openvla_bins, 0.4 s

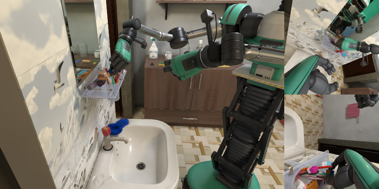R -126 -94 771, -67 71 22, 37 57 -73, 4, tips 15 31 124, 16 56 126, 7 44 67, -9 40 60, -21 40 54. L 120 -116 654, -1 -17 99, 92 -40 -6, 26, tips 15 -26 124, 24 -67 125, 7 -67 125, -10 -41 66, -21 -39 60. Camera 1503, 0 -88 -48

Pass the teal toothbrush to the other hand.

126 118 117 128 128 128 0 128 128 128 128 128 128 128 128 126 127 129 126 128 129 126 128 128 128 128 128 128 68 128 128 128 128 128 128 128 128 128 128 128 128 128 128 128
